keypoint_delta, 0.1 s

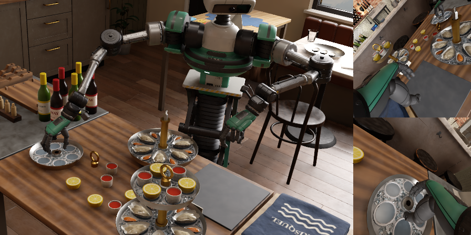R -398 1017 1575, 0 100 0, -79 0 -61, 52, tips 15 13 124, 24 80 125, 6 81 125, -10 40 66, -21 39 60. L 286 841 1440, 1 100 1, 88 -1 47, 50, tips 15 -14 125, 24 -79 125, 6 -79 125, -10 -40 66, -21 -39 60. Base. Camera 1061, 4 46 88, 100 -9 0

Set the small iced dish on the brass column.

R500514500497501496504501502t500500500i500500500m500500500r500500500l500500500 L500500500504500502496501498t500500499i500501500m500500500r500501499l500500500 B500500500
